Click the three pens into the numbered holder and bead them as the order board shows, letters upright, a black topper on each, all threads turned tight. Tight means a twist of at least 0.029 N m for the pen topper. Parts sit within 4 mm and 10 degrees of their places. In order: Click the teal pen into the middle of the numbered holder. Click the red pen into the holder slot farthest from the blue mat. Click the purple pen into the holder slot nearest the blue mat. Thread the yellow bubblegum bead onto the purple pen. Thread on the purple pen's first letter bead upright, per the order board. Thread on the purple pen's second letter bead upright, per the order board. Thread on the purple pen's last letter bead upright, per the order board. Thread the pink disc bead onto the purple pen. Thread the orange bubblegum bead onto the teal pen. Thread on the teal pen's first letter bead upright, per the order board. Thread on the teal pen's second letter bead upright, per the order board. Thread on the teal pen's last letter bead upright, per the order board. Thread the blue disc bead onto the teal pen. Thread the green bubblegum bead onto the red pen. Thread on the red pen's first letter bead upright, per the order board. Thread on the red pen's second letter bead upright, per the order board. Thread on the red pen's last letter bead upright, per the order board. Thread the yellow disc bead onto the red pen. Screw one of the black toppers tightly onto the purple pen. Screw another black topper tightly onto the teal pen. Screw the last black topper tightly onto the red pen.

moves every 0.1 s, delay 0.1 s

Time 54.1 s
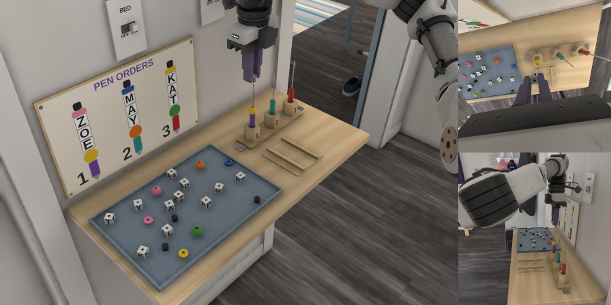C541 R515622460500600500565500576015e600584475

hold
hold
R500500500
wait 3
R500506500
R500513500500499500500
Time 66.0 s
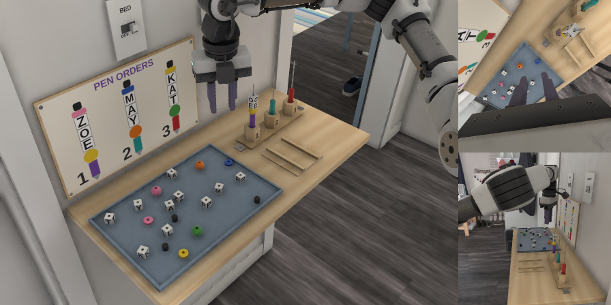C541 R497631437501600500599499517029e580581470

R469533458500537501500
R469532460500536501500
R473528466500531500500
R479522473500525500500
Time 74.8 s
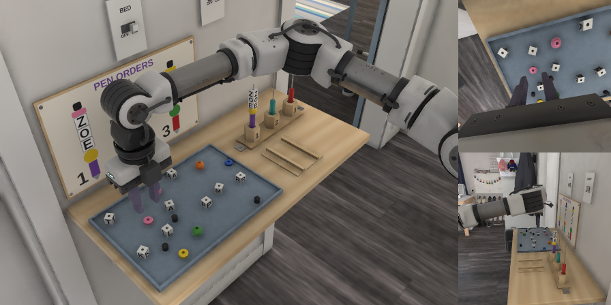C541 R462655394500600501569499572029e537596444

R500500500
hold
hold
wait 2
R500507500
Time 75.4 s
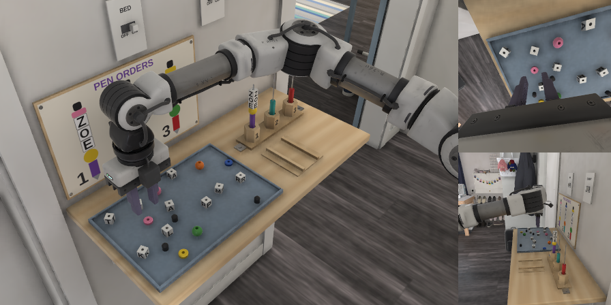C541 R462655393500600501569500572029e536597444

R500514500
R500520500
R500521500
R500518500
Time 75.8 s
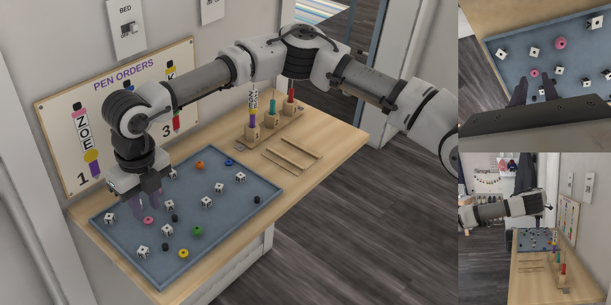C541 R462660393500600500569500572029e536599444

R500513500
R500506500
hold
hold
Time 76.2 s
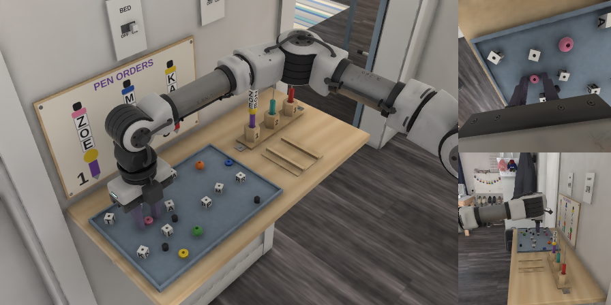C541 R462666393500600501569500572029e536602444

R500500500500500500471
hold
hold
hold
hold
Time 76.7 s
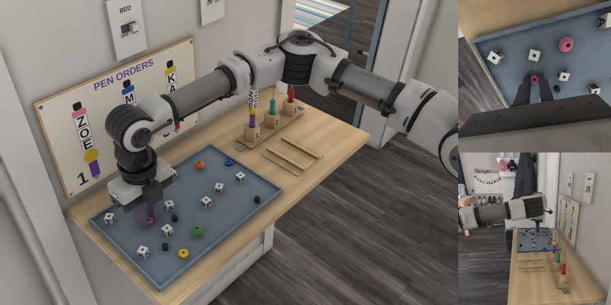C541 R462666393500600501569500572017e536602444

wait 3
R500491501
R502481503
R510471513
R520467524
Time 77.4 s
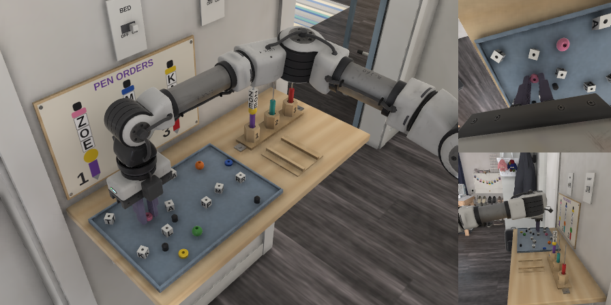C541 R462662394500600501569500572017e536600445

R528467534500499500500
R532469540
R534470543500498499500
R536472544
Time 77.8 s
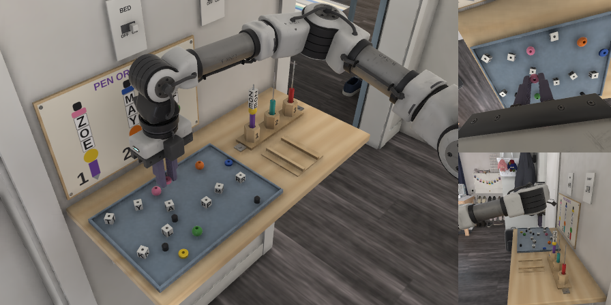C541 R473648408499600501568500573017e549592456

R536474545500499499500
R536475545500498499500
R537477546
R537479547500499500500
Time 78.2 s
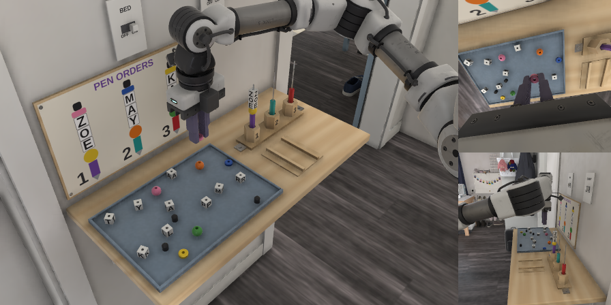C541 R489636427499600501566500575017e569587467

R538480547500499500500
R537482546500498499500
R534485543
R530488538500499499500
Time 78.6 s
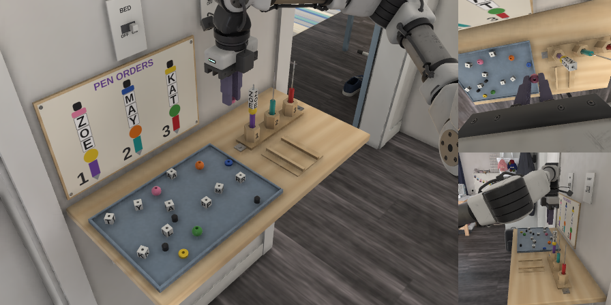C541 R505627448499600500565500576017e590586474

R522491528
R514494518
R507497508
hold
